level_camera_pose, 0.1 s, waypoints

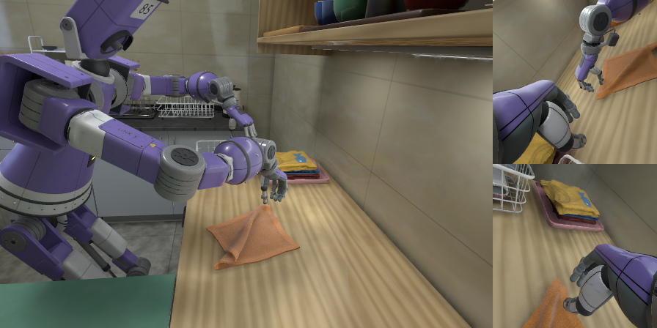R 97 477 853, -6 100 -4, 64 7 76, 29, tips 15 25 124, 21 69 125, 4 69 125, -13 69 122. L -11 340 1021, 0 100 0, -83 0 56, 29, tips 15 -25 124, 21 -68 125, 4 -69 126, -13 -70 121. Base. Camera 528, 1 38 92, 100 -4 0
R524619463494600496564507576029t500500500i500500500m500500500r500500500 L497585505500600500417500556029t500500500i500500500m500500500r500500500 B500500500

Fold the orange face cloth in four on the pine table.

R524616462495600498568505574029 L498585505500600500417500556030m499499500r500500501
